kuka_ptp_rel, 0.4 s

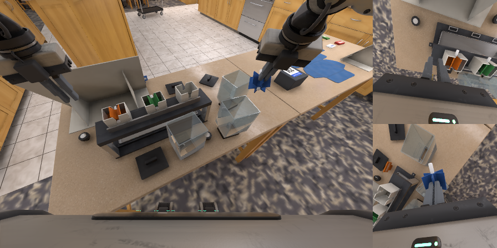R joints 122 54 -112 115 -89 80 76, 452 -237 1069, 31 -7 -95, -28 -96 -2, 2. L joints 118 73 -107 113 -78 95 67, 379 329 1052, 0 -1 -100, 44 -90 1, 12. Torso joints 429. Base. Head 0 54. Camera 113 0 1291, 58 0 -81, 0 -100 0

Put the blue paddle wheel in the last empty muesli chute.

R: PTP_REL {A1 0.10, A2 -18.31, A3 2.17, A4 0.01, A5 4.88, A6 4.18, A7 1.85}
R: GRIP(0.1)
L: PTP_REL {A1 0.03, A2 -0.07, A3 0.02, A4 -0.09, A5 0.05, A6 0.05, A7 -0.01}
